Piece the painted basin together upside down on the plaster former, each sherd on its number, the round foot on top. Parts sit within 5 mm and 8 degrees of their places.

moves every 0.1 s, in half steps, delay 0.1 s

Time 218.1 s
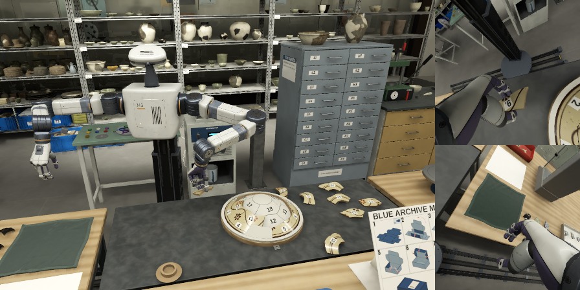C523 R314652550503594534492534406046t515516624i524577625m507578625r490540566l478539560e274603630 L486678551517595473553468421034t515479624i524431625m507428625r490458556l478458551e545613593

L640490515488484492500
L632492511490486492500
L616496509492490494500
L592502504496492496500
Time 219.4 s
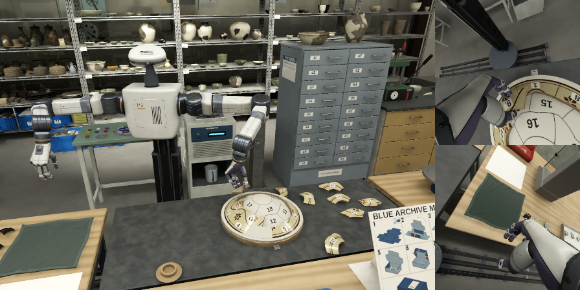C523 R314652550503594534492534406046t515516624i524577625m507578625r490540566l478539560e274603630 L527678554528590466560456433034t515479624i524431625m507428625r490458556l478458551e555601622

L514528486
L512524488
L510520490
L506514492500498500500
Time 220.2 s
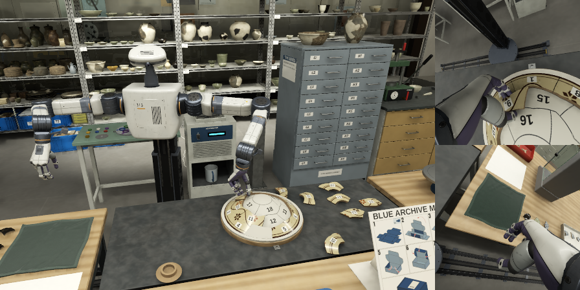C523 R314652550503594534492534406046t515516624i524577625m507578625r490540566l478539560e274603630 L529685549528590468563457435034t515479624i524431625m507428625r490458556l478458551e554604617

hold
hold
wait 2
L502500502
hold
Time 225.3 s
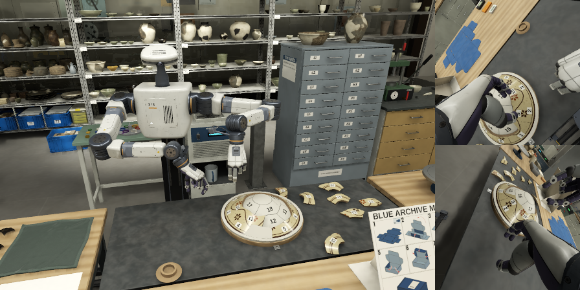C523 R477680550494600494599505487055t515512624i524581625m507582625r490540566l478539560e374627561 L519652540502594534504466594042t516482624i524425625m507425626r490460566l479461560e570604614

R502500500 B487564525
B487567526
B487569527
B489570527
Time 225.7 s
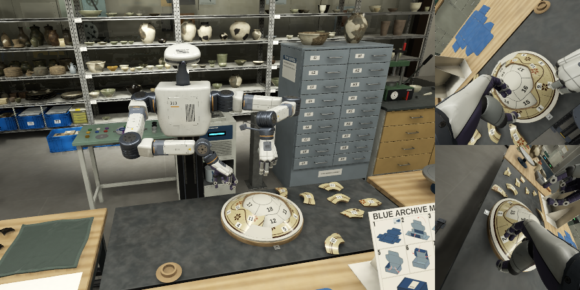C523 R511680559495600494600505494055t515512624i524581625m507582625r490540566l478539560e407627562 L554652552499594534497466594042t516482624i524425625m507425626r490460566l479461560e599604629

B491569526
B493565525
B494562524
B495556522
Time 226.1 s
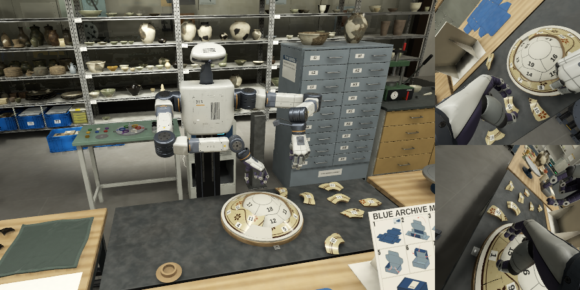C523 R548680569495600493600505502055t515512624i524581625m507582625r490540566l478539560e444627564 L591653565496594533490467594042t516482624i524425625m507425626r490460566l479461560e630604645

B497550519
B499541516
L494498498 B499533513
B499522509
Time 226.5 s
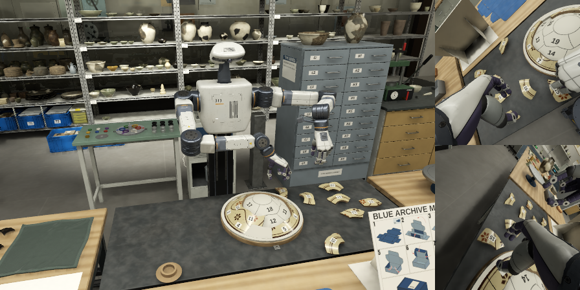C523 R575680576495600493600506507055t515512624i524581625m507582625r490540566l478539560e471627566 L619653576494594533485467593042t516482624i524425625m507425626r490460566l479461560e652604657

B500512505
hold
hold
hold
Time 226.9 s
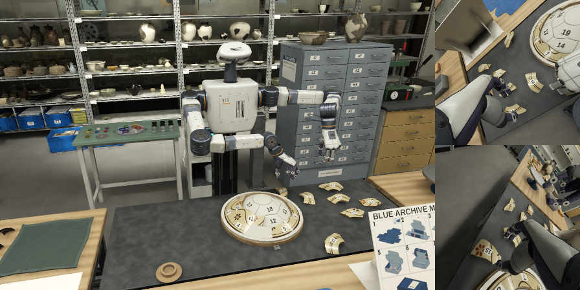C523 R583680579495600493599505509055t515512624i524581625m507582625r490540566l478539560e480627566 L626652579494594533483466593042t516482624i524425625m507425626r490460566l479461560e659604661

hold
hold
R504518506t500501500
R504538510
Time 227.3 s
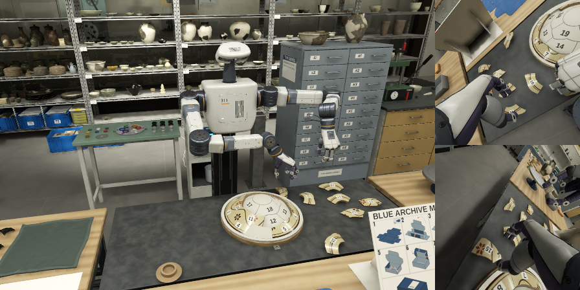C523 R582680578496600493599505509055t515512624i524581625m507582625r490540566l478539560e479627566 L625652578494594533483466593042t516482624i524425625m507425626r490460566l479461560e658604661

R502554512
R502556510
R502556508
R500552504
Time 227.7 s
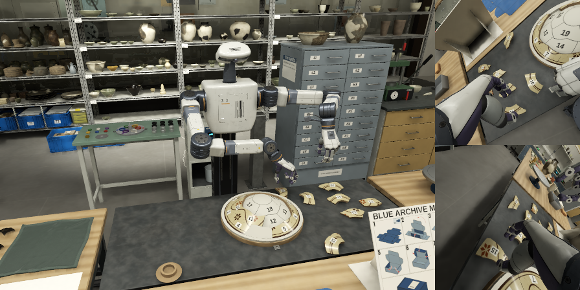C523 R583689580495600493599505509054t515512624i524581625m507582625r490540566l478539560e480633568 L625652578494594533483466593042t516482624i524425625m507425626r490460566l479461560e658604661

R500544498
R498536498
R498528498
R498520500
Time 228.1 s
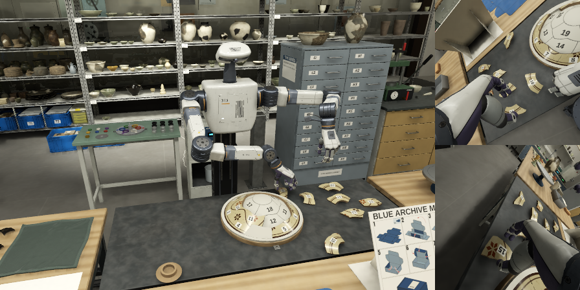C523 R583698581495600493599505509054t515513624i524581625m507582625r490540566l478539560e481638571 L626652578494594533483466593042t516482624i524425625m507425626r490460566l479461560e658604661

R500510498
hold
hold
hold
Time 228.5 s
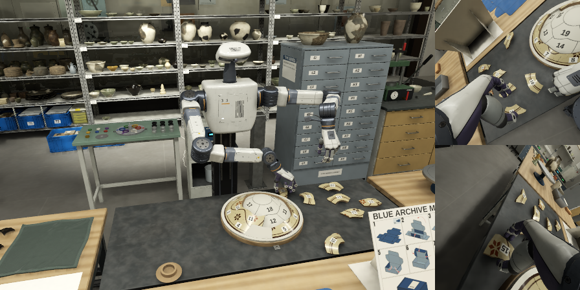C523 R583701580495600493599505509054t515513624i524581625m507582625r490540566l478539560e480639571 L626652578494594533483466593042t516482624i524425625m507425626r490460566l479461560e658604661

Rt500505500i500495500m500495500
hold
Rt500505500i500495500m500495500
Rt500504500i500495500m500495500
Rt500499500i500501500m500495500
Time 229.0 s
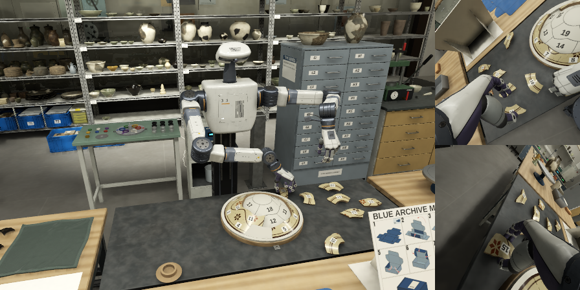C523 R583701580496600493599505509045t515516624i524577625m507576625r490540566l478539560e480639571 L626652578494594533483466593042t516482624i524425625m507425626r490460566l479461560e658604661

Ri500501500m500495500
Rm500494500
Rt500505499i500497500m500499499l501500499
Rt500511499i499495500m500498499r500500498l501500498
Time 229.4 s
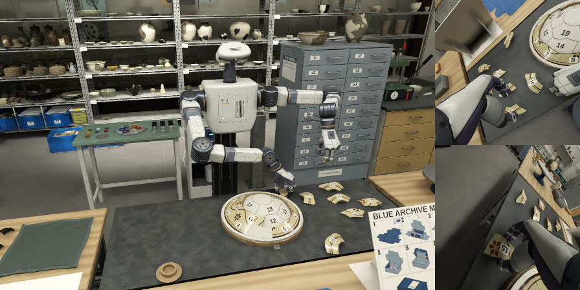C523 R583701580496600493599505509045t515514624i524577625m507571626r490540566l478539560e480639571 L626652578494594533483466593042t516482624i524425625m507425626r490460566l479461560e658604661

Rt501515498i499494499m500497498r500500497l501500497
R500486500t501512498m499495498
R500462500t501512498i500493499m499493498r500500497l500500497
R492438496500486504500r500500497
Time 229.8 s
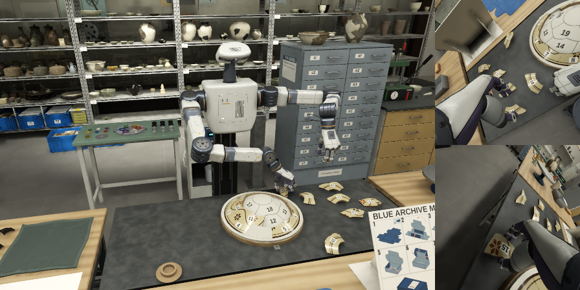C523 R583699580496600493599505509041t515518624i524576625m506572625r490540563l479539557e480639571 L626652578494594533483466593042t516482624i524425625m507425626r490460566l479461560e658604661

R476426488500466510500r500500497l500500498
R458428480500442518500r500500497l501501498
R446442474496424524500
R440458472492414524500t500512498i499494499r500501497l500501498
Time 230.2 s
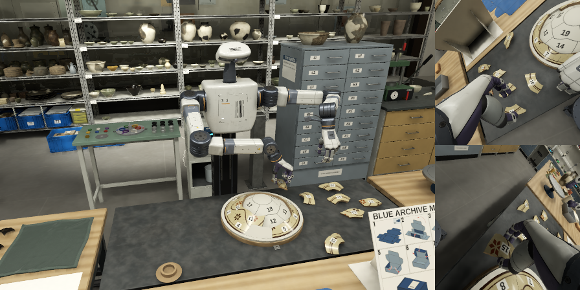C523 R577685578489599490592514537041t515518624i524575625m506572625r491540559l479540554e479629567 L626652578494594533483466593042t516482624i524425625m507425626r490460566l479461560e658604661

R436468472490408524500
R434474474486408524500e510456492
R432478472482408520500r499501499l500501499e504454490
R432480472480416516500
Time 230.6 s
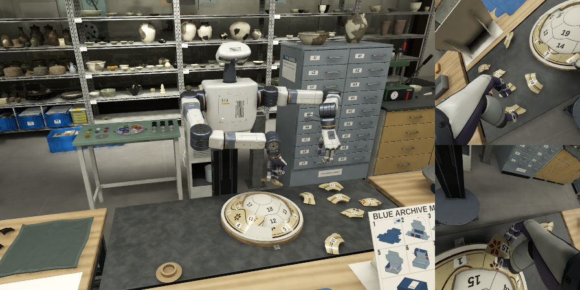C523 R563679571485595472549531581041t515518624i524575625m506572625r491541557l479541552e481620564 L626652578494594533483466593042t516482624i524425625m507425626r490460566l479461560e658604661

R432484470480426512500
R444494468484442508500r500501499l500500499
R460510468490462506500
R478516476494480504500
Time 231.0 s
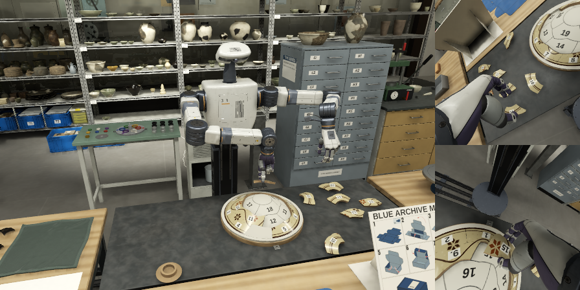C523 R551676565497590456505544590041t515518624i524575625m506572625r490542556l478542551e476613562 L626652578494594533483466593042t516482624i524425625m507425626r490460566l479461560e658604661

R492510488498492502500
hold
hold
hold
R500512492
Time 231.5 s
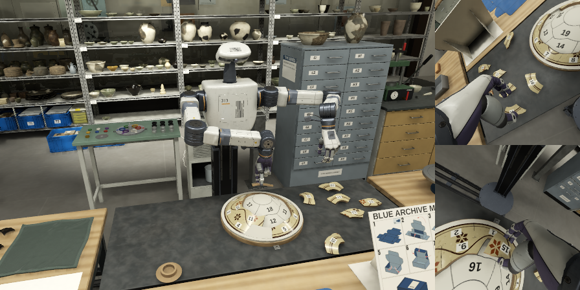C523 R550678562498589455499545589041t515518624i524575625m506572625r490542556l478542551e475613562 L626652578494594533483466593042t516482624i524425625m507425626r490460566l479461560e658604661

R500524484498502500500
R498530480
R498528482500502502500
R498522486
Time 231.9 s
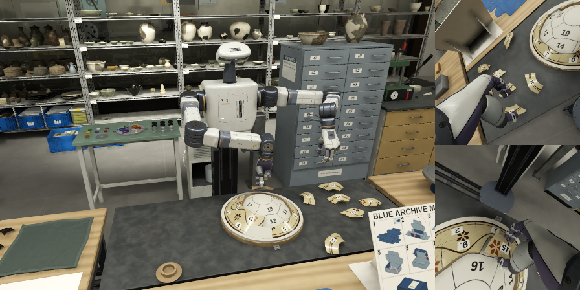C523 R549682560498589454500546589041t515518624i524575625m506572625r490542556l478542551e475615562 L626652578494594533483466593042t516482624i524425625m507425626r490460566l479461560e658604661

R500516490
R496510494500496500500
R492504498500492500500
R494500500
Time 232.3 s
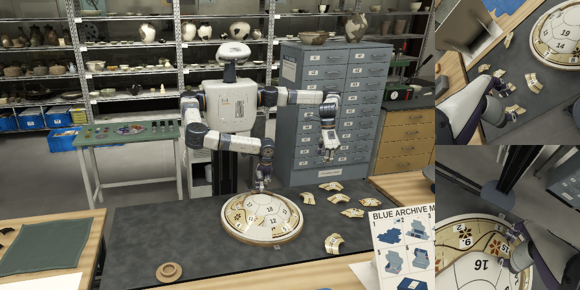C523 R549686557497589454499546589041t515518624i524575625m506572625r490542556l478542551e476617563 L626652578494594533483466593042t516482624i524425625m507425626r490460566l479461560e658604661

hold
R502500500500502500500
hold
hold
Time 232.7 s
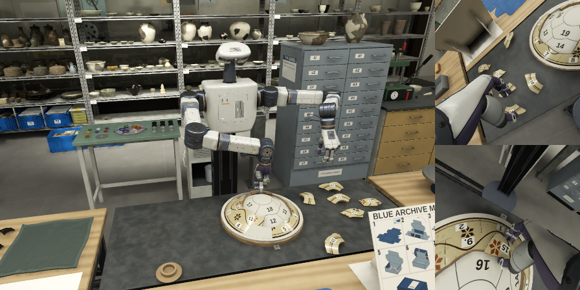C523 R548686557498589454497546589041t515518624i524575625m506572625r490542556l478542551e475617563 L626652578494594533483466593042t516482624i524425625m507425626r490460566l479461560e658604661

hold
Rt500509499i500495499m500496499 Lt499506500i500494500m500494500
Rt500503500i500498500m500499500 Lt499511500i500490500m500490500
Rt500499500i500501500m500501500 Li500491500
Rt500497500i500503500m500503500
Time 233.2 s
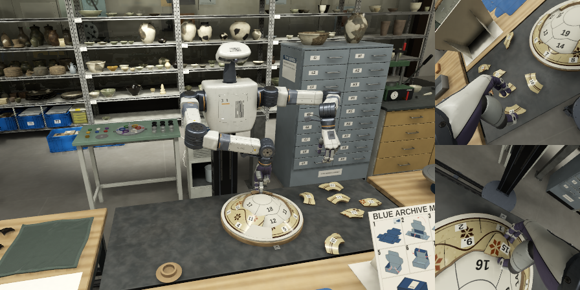C523 R548686557498589454498546589042t514517624i524575625m506572625r490542556l478542551e475617563 L626652578494594533483466593053t515487625i524419625m507419626r490460566l479461560e658604661

Ri500503500m500503500
hold
Rm500502500
hold
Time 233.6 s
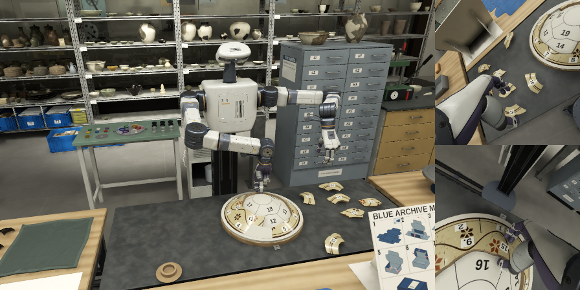C523 R548686557498589454498546589047t514514624i524578625m506575625r490542556l478542551e475617563 L626652578494594533483466593062t515492624i524415625m507415626r490460566l479461560e658604661

Re502490498 L502498498
R500498502 L508492488
R500494504 L518490474498502500500
R500488506m500503500r500498502l500499501 L530506452496502498500
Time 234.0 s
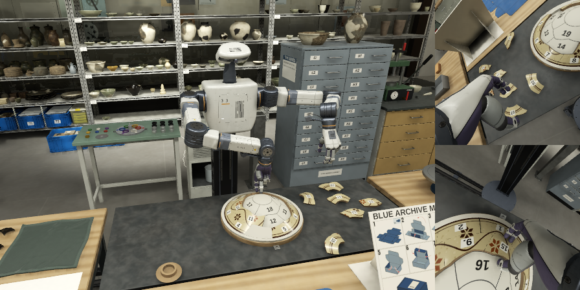C523 R548686558498589454498546589048t514514624i524579625m506576625r490542556l478542551e475616562 L627651577494594533483466593063t515492624i524415625m507415626r490460566l479461560e658604660

R500484508t501501500r500498506l501498505 L544528434492504498500
R494472516500502500500l500499504 L554548420490506498500
R480460520500510500500l500499503 L562558414486506496500
R448454512500530498500r500500502l500500502 L562562410484508496500
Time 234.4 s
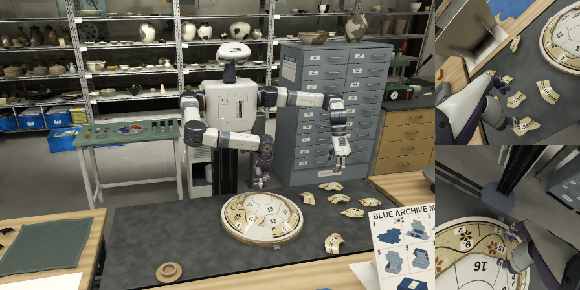C523 R548681560498589454499546589049t515515624i524579625m506579625r490540561l478540555e474614562 L636658563496596528486472595063t515492624i524414625m507415626r490460566l479461560e657607653

R416456498502552498500r500500502 L562562410482508496500e488518452
R394462486504572498500r500500502l501500502 L558560412482508496500e484524446
R386466481504588498500r500500502 L556558414484508496500e480528444
R388470477504596498500r500500502l500500502 L552556426486506496500
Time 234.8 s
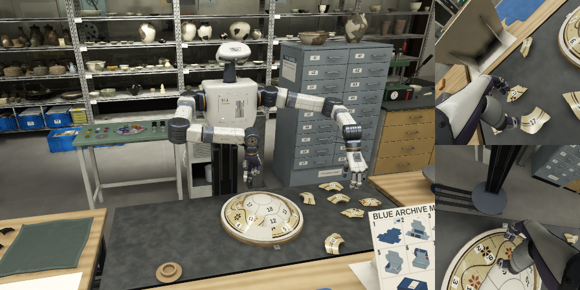C523 R530672560481589459534545583049t515515624i524579625m506579625r490540564l478540557e457610561 L648670544499598518491482598063t515492624i524414625m507415626r490460566l479461560e655611643

R396472476504598498500r500500502l500500502 L546550438490504496500
R402474478502598496500 L532544456492502498500
R402476478502600496500e384484547 L518538474
R402476476502600496500e394482552 L508522490
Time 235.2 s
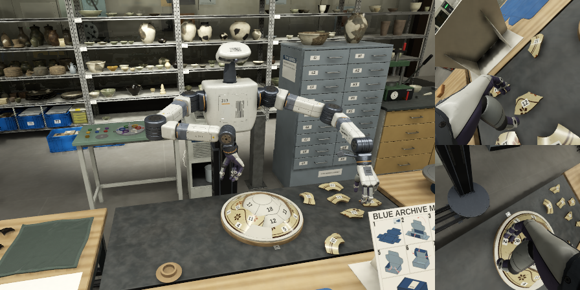C523 R507667556463591482581542542049t515515624i524579625m506579625r490540566l478539559e431608567 L656680532501599512494488599063t515492624i524414625m507415626r490460566l479461560e650617632

R404478476500598496500e400478558 L502508498
R404478478498598496500
R402478478498596498500 L500500500
R398476476498598498500
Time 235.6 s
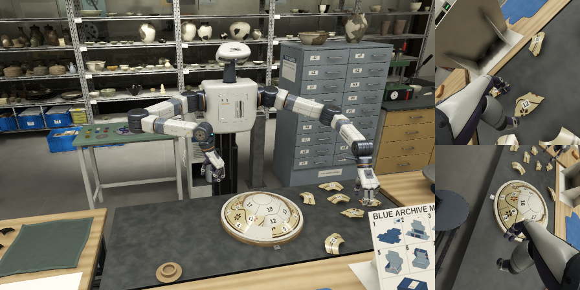C523 R487662553463592509590538480049t515515624i524579625m506579625r490540566l478539559e410604579 L657682532501599511494489599063t515492624i524414625m507415626r490460566l479461560e649619631

R392476476498598498500
R388474477498596498500
R382472477496594498500
R388476481496580500500
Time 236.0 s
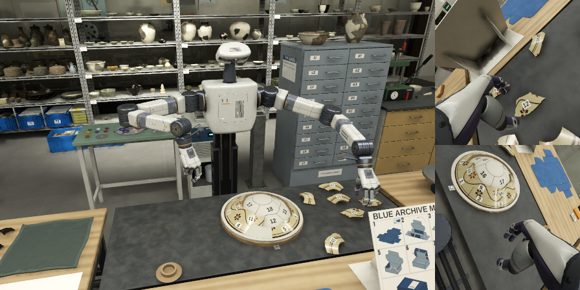C523 R465657548478593529556536426049t515515624i524579625m506579625r490540566l478539559e394602595 L657682531501599511494489599063t515492624i524414625m507415626r490460566l479461560e649619631

R400478482498564500500
R422484484498546500500
R444488488500530500500
R468494494500514502500
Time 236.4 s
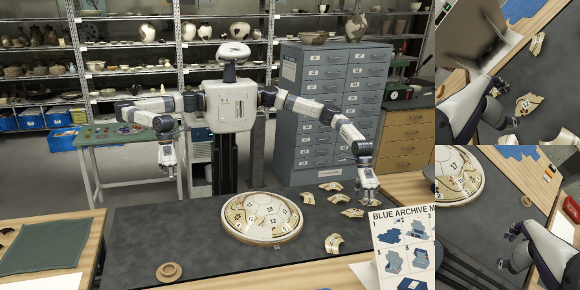C523 R447653545493594533521534408049t515515624i524579625m506579625r490540566l478539559e386601609 L657682532501599511494489599063t515492624i524414625m507415626r490460566l479461560e649619631

R490498498500504502500
hold
hold
hold
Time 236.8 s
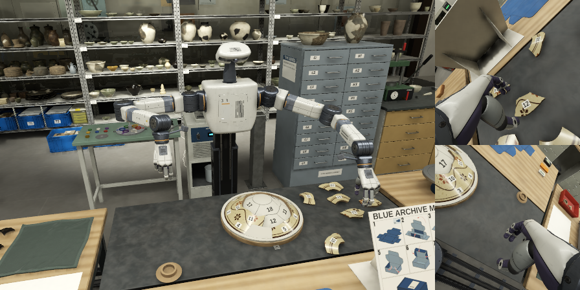C523 R444652545493594534517534408049t515515624i524579625m506579625r490540566l478539559e385601611 L657682532501599511494489599063t515492624i524414625m507415626r490460566l479461560e649619631

hold
hold
L496500498
hold
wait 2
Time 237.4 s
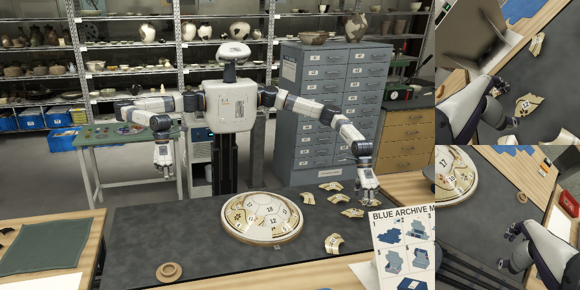C523 R444652545493594534517535408049t515515624i524579625m506579625r490540566l478539559e385601611 L656682531501599511494489599063t515492624i524414625m507415626r490460566l479461560e649619631

L494522498
L488544498
L486560498500502500500
L490562500
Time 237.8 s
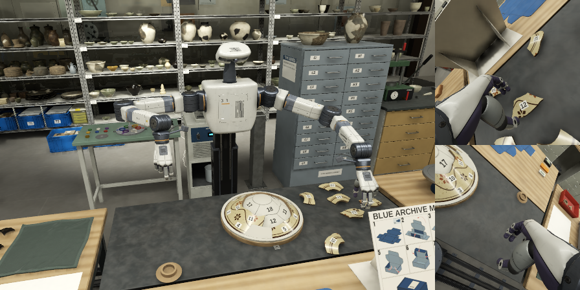C523 R444652545493594534517535408049t515515624i524579625m506579625r490540566l478539559e385601611 L655686531501599511494489599063t515492624i524414625m507415626r490460566l479461560e648620630

L494556502
L498548504
L500534504
L500524504
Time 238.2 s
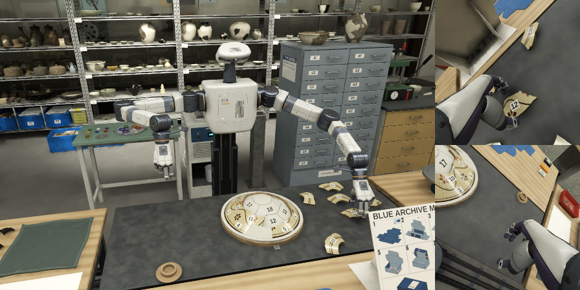C523 R444652545493594534517535408049t515515624i524579625m506579625r490540566l478539559e385601611 L654698531501599511495489599063t515492624i524414625m507415626r490460566l479461560e646625629

L500512502
hold
hold
Lt500494500i500506500m500505500
hold
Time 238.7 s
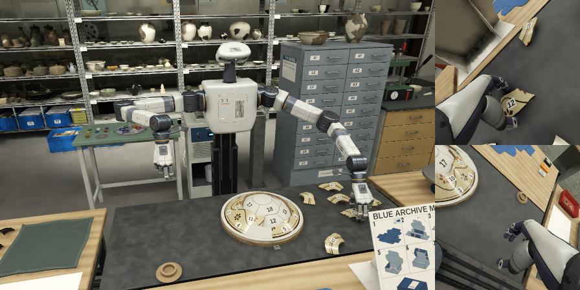C523 R444652545493594534517535408049t515515624i524579625m506579625r490540566l478539559e385601611 L654701532501599511495489599063t515492624i524414625m507415625r490460566l479461560e646627629

Li500505500m500505500
Lt500496500i500505500m500505500
Lt500501500i500505500m500501500
Li500505500
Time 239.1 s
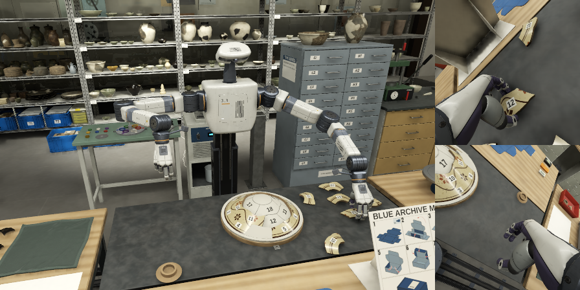C523 R444652545493594534517535408049t515515624i524579625m506579625r490540566l478539559e385601611 L654701532501599511495489599052t515488625i524421625m507419626r490460566l479461560e646627629

Lt500498500i499500500m500502499
Lt501492499i500501500m500504499r500500499l500499499
Lt501487499i500503500m500505499r500500497l501500497
Lt501487499i500505500m500506499l501500497
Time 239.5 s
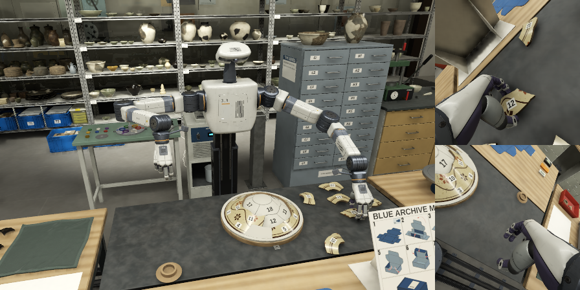C523 R444652545493594534517535408049t515515624i524579625m506579625r490540566l478539559e385601611 L654701532501599511495489599052t515488624i523423625m507420625r490460566l479461559e646627629

L500496500t500487499i499506499m499508499r500500497l501499497
L500476500r500500497l501500497e506486504
L498454496498498500500r500500497l500500498e512472504
L494436478498484500500r500500497l500500498e506470492
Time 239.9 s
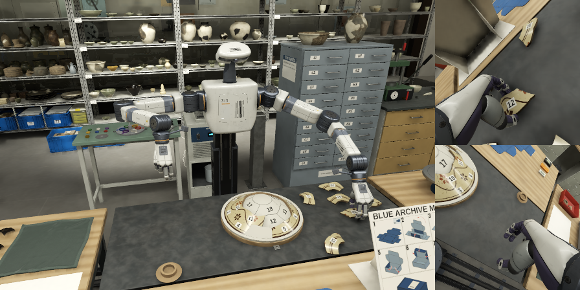C523 R444652545493594534517535408049t515515624i524579625m506579625r490540566l478539559e385601611 L654700532501599511495489599050t515487624i523424625m506421626r490460562l479460556e646626629

L486434458500466500500
L468448430502444500500r500499497l500499498
L450468412502424500500
L424486422500412500500e430512408
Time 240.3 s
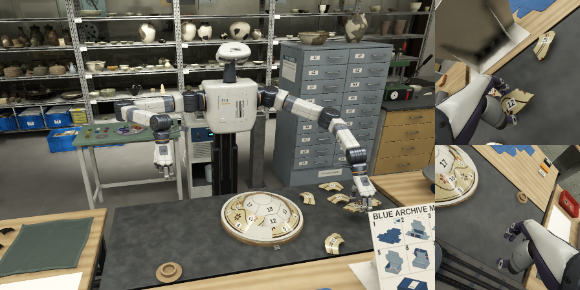C523 R444652545493594534517534408049t515515624i524579625m506579625r490540566l478539559e385601610 L651687524498599511472489596050t515487624i523424625m506421626r490460559l479460553e644621623

L404492448500404500500r499499499l500499499
L394498482500402498500
L390500504500400498500
L398508534500404498500r500498499l500499499
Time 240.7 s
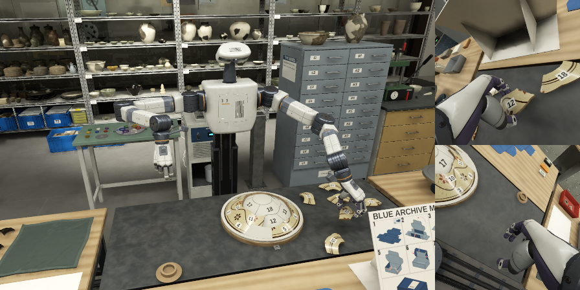C523 R444653545493594534517535408049t515515624i524579625m506579625r490540566l478539559e385601610 L633685512492599507420489559050t515487624i523424625m506421626r490459557l478459552e630623606

L408516556502408500500e456514472
L432530568502422500500e474518488
L448542564502436500500
L470556544502456502500
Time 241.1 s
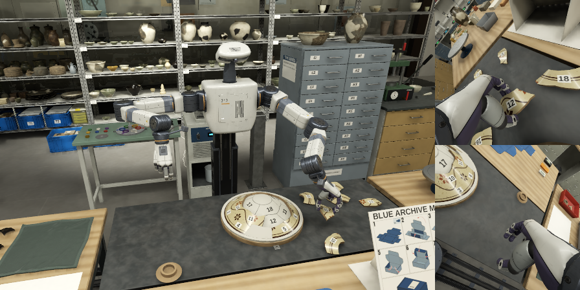C523 R444653545493594534517535408049t515515624i524579625m506579625r490540566l478539559e385601610 L614688521490599500401490500050t515487624i523424625m506421626r490457556l478458551e621627600

L484560522502472502500
L496550506502486502500
L498534500
L500516502
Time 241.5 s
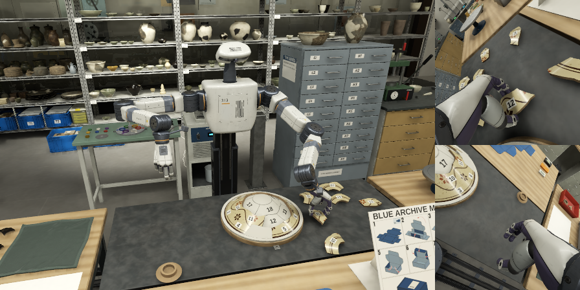C523 R444653545493594534517535408049t515515624i524579625m506579625r490540566l478539559e385601611 L610699527489599499403489478050t515487624i523424625m506421626r490457556l478458551e616633600

hold
hold
hold
hold
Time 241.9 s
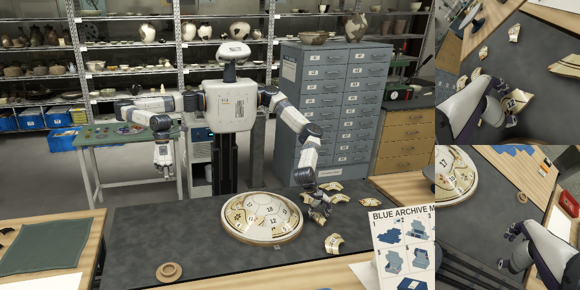C523 R444652545493594534517535408049t515515624i524579625m506579625r490540566l478539559e385601611 L610701527489599499403489477050t515487624i523424625m506421626r490457556l478458551e616634600

Lt500494500i500503500m500504500
Lt499500500i500501500m500501500
Lt500502500i500498500m500498500
Lt500504500i500495500m500496500
Lm500496500
Lt500501500i500495500r500501501l500501501
